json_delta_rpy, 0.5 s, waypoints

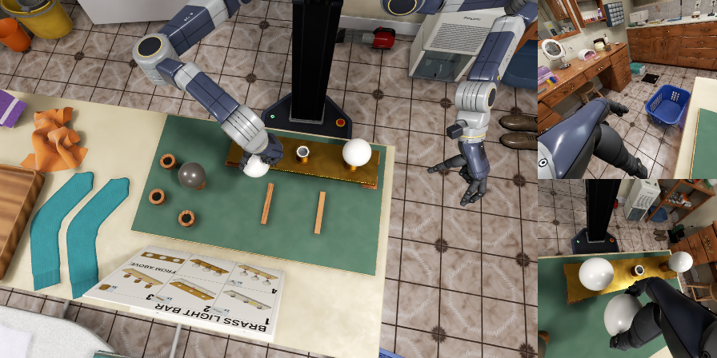R 501 -114 1037, 28 -32 -91, -60 68 -42, 73, tips 15 1 125, 23 89 126, 6 89 125, -10 42 56, -22 42 51. L 505 396 1017, 31 -29 -91, -67 -74 1, 96, tips 15 11 124, 24 -102 126, 6 -104 125, -10 -40 66, -21 -39 60. Base. Camera 840 16 1895, -32 -10 -94, -13 99 -6

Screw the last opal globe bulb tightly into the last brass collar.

{"right": {"position": {"x": -71.0, "y": 94.4, "z": 5.7}, "rotation": {"roll": 0.1, "pitch": 0.4, "yaw": 56.6}, "grip": 0.62, "thumb": {"thumb_x": 1.1, "thumb_y": 28.3, "thumb_z": -0.4}, "index": {"index_x": -0.9, "index_y": -9.0, "index_z": 0.2}, "middle": {"middle_x": 0.2, "middle_y": -16.9, "middle_z": -2.1}, "ring": {"ring_x": -0.5, "ring_y": -0.5, "ring_z": 0.1}, "little": {"little_x": 0.7, "little_y": -0.8, "little_z": 0.8}}, "left": {"position": {"x": -0.2, "y": -0.7, "z": 0.5}, "thumb": {"thumb_x": 0.1, "thumb_y": 0.0, "thumb_z": 0.1}, "index": {"index_x": 0.0, "index_y": -1.3, "index_z": -0.6}, "middle": {"middle_x": 0.0, "middle_y": -0.1, "middle_z": 0.0}, "ring": {"ring_x": -0.1, "ring_y": -0.9, "ring_z": -0.5}, "little": {"little_x": 0.6, "little_y": -0.1, "little_z": -0.7}}, "base": {"forward": -0.3, "left": 0.3, "turn_left": 0.0}}
